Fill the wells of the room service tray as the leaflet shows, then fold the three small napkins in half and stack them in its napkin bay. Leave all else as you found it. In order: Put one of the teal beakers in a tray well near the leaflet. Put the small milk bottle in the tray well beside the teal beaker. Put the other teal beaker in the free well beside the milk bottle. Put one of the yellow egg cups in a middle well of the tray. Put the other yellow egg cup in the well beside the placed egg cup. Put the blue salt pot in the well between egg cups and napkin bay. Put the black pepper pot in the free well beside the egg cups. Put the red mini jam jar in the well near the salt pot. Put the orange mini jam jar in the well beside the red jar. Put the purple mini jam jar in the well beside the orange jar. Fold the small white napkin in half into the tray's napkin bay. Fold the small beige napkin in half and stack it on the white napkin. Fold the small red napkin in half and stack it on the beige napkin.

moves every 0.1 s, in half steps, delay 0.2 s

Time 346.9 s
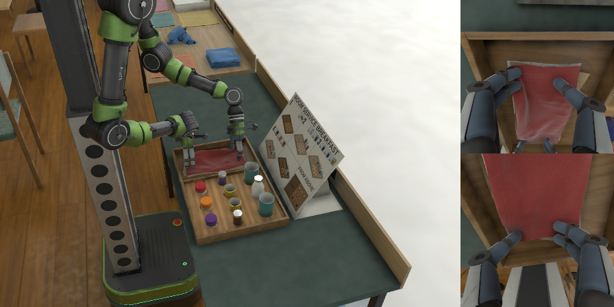C539 R455777578500600499519499402052t500465645i512534647m488534646e407684503 L505777590499600501519501402052t500535646i512466647m488466646e425689630

R497488499 L497488499
R499480498 L497480499
R499474498 L498474501
R499470498 L498470501
R497468499m500501500 L500466500
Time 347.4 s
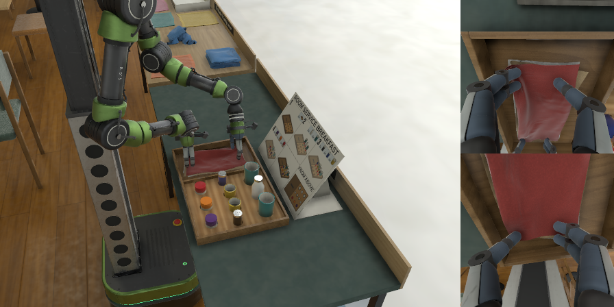C539 R455775578500600499519499402052t500465645i512534647m488534646e406684502 L505775590499600501519501402052t500535646i512466647m488466646e424689631

R498458501 L498458501
R497448502t500498500i500502500m500502500 L498448501t500502500i500498500m500498500
R497432507 L496432505
R495420510t500496500i500504500m500504500 L495418510t500504500i500496500m500496500
R495412518m500503500 L493410519
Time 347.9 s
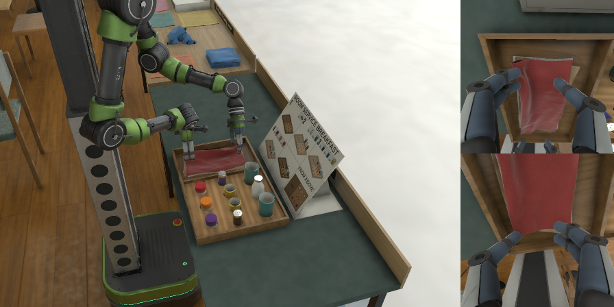C539 R455766578500600499519499402054t500464645i512535647m488535646e404683500 L505766591500600501519501402054t500536646i512465647m488465646e421689632

R491410527t500496500i500504500m500504500 L491410527t500504500i500496500m500496500
R492418543t500497500i500504500m500503500 L485422543i500497500
R491430559t500496500i500504500m500504500 L481434558t500504500i500496500m500496500
R491444570i500504500 L478446572
R490456576t500496500i500504500m500504500 L476456580t500504500i500496500m500496500
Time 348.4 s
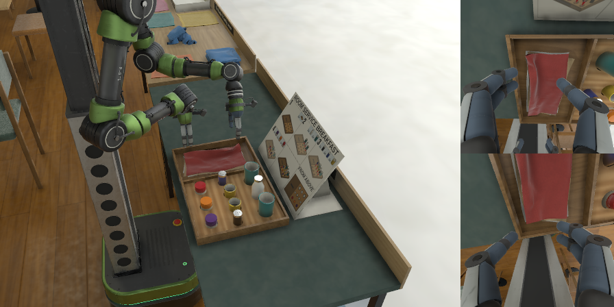C539 R454749584500600499519499402064t500459645i512540647m488540646e408683498 L503749597500600501519501402064t500541646i512460647m488460646e416690634

R488462577m500504500 L475460586i500496500m500496500
R488464577t500496500i500504500m500504500 L473464587t500504500i500496500m500496500
R488464577m500504500 L473464587i500496500m500496500
R489466574t500496500i500504500m500504500 L474466584t500504500i500496500m500496500
R491470566 L477468575
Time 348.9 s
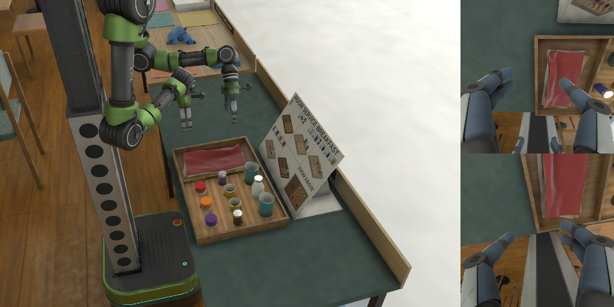C539 R452740601500600498519498402075t500453645i512545647m488546646e419687505 L498740615500600501519501402075t500547646i512454647m488454646e409691636

R493474555 L481474563
R494480538 L485480546
R495486525 L491486530
L493492514
hold
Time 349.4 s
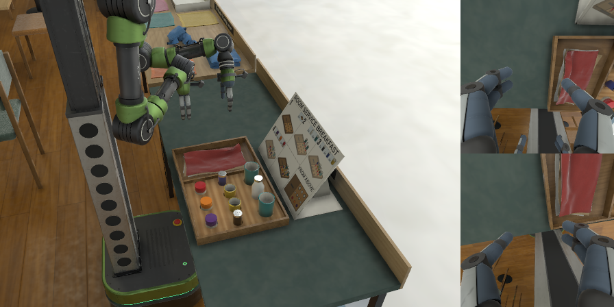C539 R451736610500600498519498402079t500451645i512547647m488548646e424690513 L495736626500600501519501402079t500549646i512452647m488452646e406691637

hold
hold
hold
R498500501
hold
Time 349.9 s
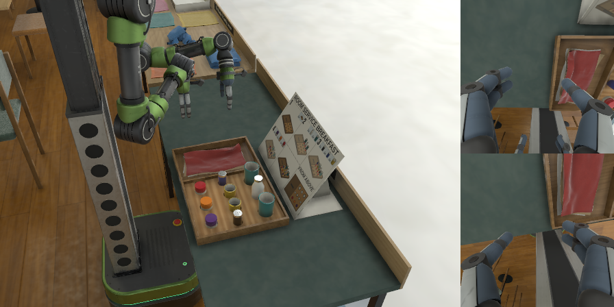C539 R451736611500600499519499402079t500451645i512547647m488548646e424690514 L495736626499600501519501402079t500549646i512452647m488452646e406691637

hold
hold
hold
hold
hold
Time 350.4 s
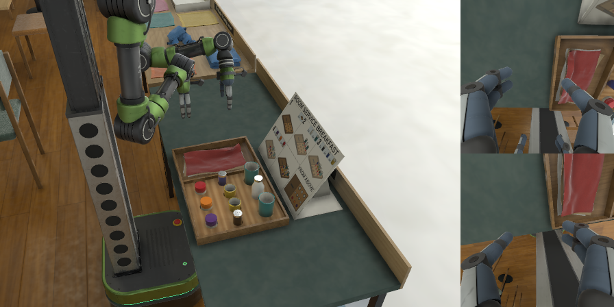C539 R451736611500600499519499402079t500451645i512547647m488548646e425690514 L495736627499600501519501402079t500549646i512452647m488452646e406691637

done
